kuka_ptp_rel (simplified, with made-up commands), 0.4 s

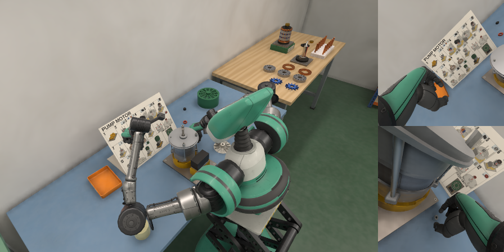R joints 121 65 -115 133 -121 52 -127, 466 -132 40, -1 0 -100, 90 44 -1, 15, tips 15 26 124, 15 68 125, 6 44 75, -10 40 66, -21 39 60. L joints 91 60 -32 119 79 -107 38, 473 239 295, -1 0 -100, -99 17 1, 14, tips 15 -27 124, 15 -68 126, 6 -44 74, -10 -40 66, -21 -40 59. Torso joints 148. Base. Camera -197 633 1056, 51 -55 -66, -75 -66 -3

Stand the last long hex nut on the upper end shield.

R: PTP_REL {A1 -1.68, A2 -0.68, A3 -0.33, A4 -0.04, A5 -3.71, A6 0.11, A7 3.83}
R: GRIP(14.7)
L: GRIP(14.5)
